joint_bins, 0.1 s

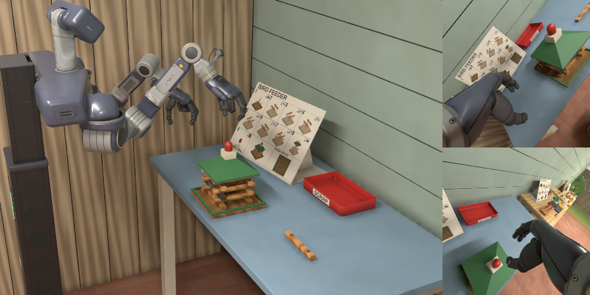R joints -54 79 37 83 -87 -103 39, 535 -100 333, 18 5 -98, 51 -86 5, 45, tips 15 17 124, 23 77 125, 6 77 125, -10 40 66, -21 39 60. L joints 46 64 -54 118 56 -102 28, 451 162 227, 0 0 -100, -94 34 0, 60, tips 15 -9 125, 24 -84 126, 6 -85 125, -10 -40 66, -21 -39 60. Torso joints 532. Base. Camera -256 -1772 1021, 38 84 -40, 91 -41 1

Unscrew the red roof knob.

126 131 136 117 118 126 142 121 128 128 128 128 128 128 128 128 128 128 128 128 128 128 128 128 128 128 128 128 128 128 160 128 128 128 128 128 128 128 128 128 128 128 128 128 128 128 128 128 128 128
